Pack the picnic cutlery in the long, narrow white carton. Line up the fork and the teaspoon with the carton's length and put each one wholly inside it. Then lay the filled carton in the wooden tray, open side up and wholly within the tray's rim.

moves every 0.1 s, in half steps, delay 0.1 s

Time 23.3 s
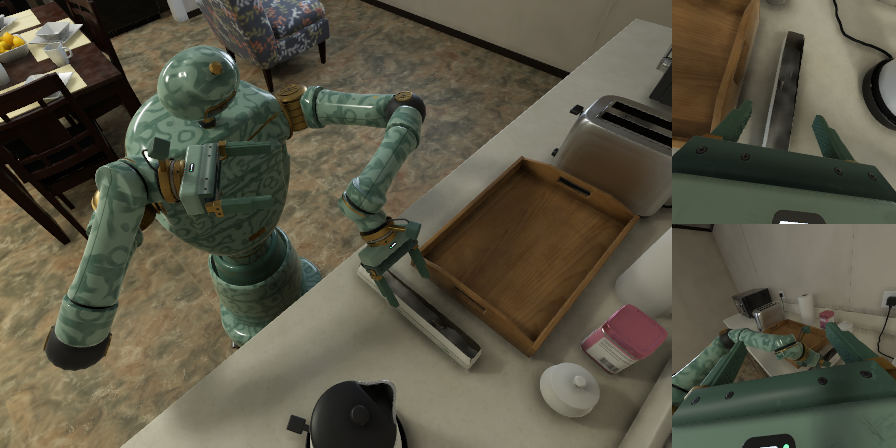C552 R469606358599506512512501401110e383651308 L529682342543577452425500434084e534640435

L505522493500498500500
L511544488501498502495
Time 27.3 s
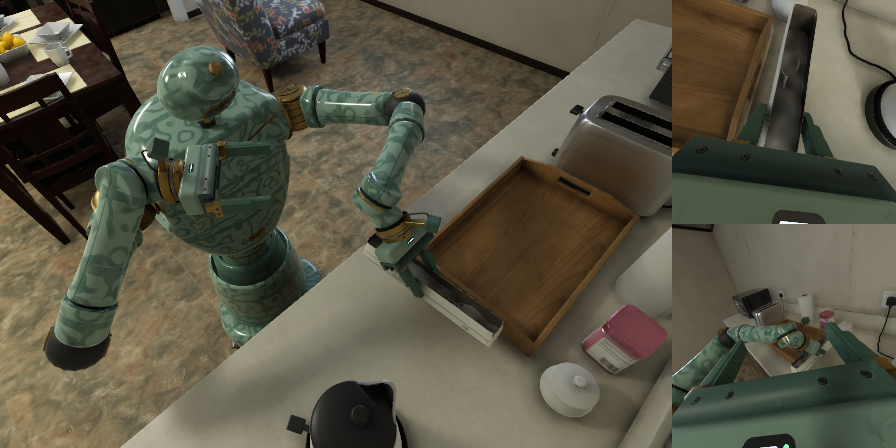C552 R469606358599506512512501401110e383651308 L541675344547577458433500426047e534636437

L577490546500464500500
L576496544499462498500
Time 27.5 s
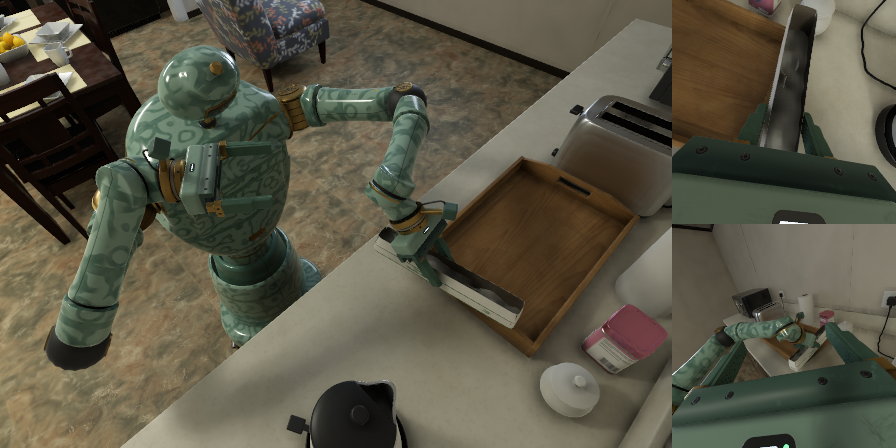C552 R469606359599506512512501401110e383651308 L547674347551578463441500419047e534636438

L575496545499462498500
L573496547500462500500
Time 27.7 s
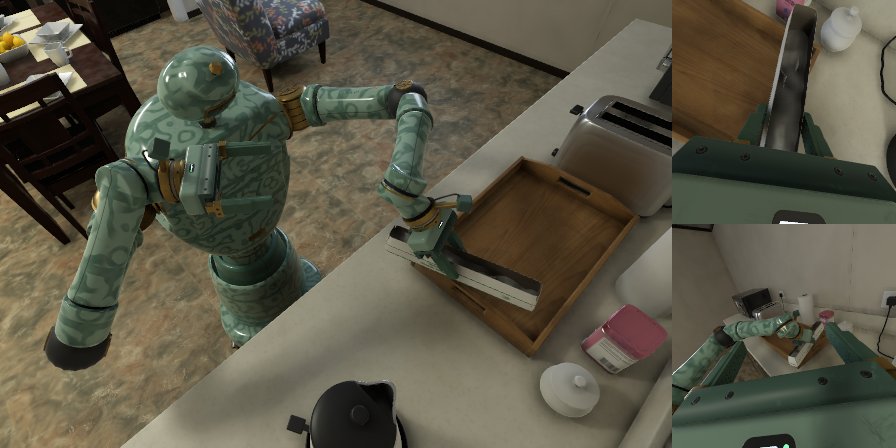C552 R469606358599506512512501401110e383651308 L558674353557577472456500410047e535635441

L573496547500462500500
L573498547500462500500
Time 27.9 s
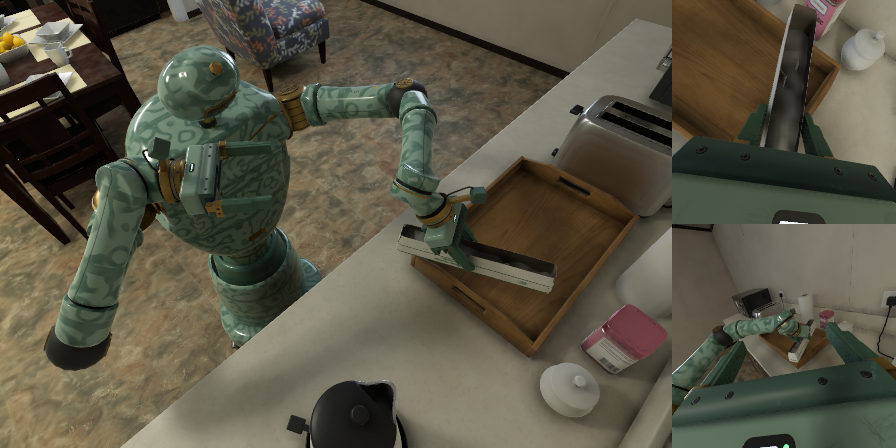C552 R469606359599506512512501401110e383651308 L563674356559577478465500406047e535635441

L573498547499462498500e498492501
L573498547499464498500e495482497
